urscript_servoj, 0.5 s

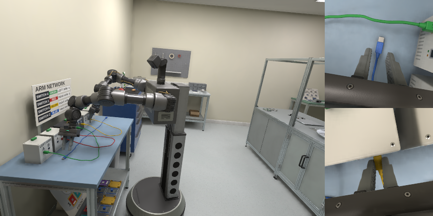R joints 106 30 -121 105 -65 -16 0, 595 -271 920, 38 -12 -92, -31 -95 0, 13. L joints 98 0 -129 49 -78 9 30, 681 233 906, 14 40 -90, 94 -34 -1, 27. Torso joints 719. Base. Camera 441 1295 1476, -30 -92 -27, -95 29 9
servoj([1.8540, 0.5301, -2.1180, 1.8344, -1.1266, -0.2779, 0.0077]) # right
rq_move(224) # right
servoj([1.7033, -0.0080, -2.2564, 0.8638, -1.3541, 0.1616, 0.5163]) # left
rq_move(192) # left
set_torso([0.719])
set_base([0.000, 0.000, 0.0000])

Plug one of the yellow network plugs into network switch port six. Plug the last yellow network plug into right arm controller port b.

servoj([1.8534, 0.5295, -2.1179, 1.8324, -1.1283, -0.2709, 0.0068]) # right
rq_move(189) # right
servoj([1.7025, -0.0100, -2.2573, 0.8625, -1.3546, 0.1607, 0.5165]) # left
set_base([0.000, 0.000, -0.0002])
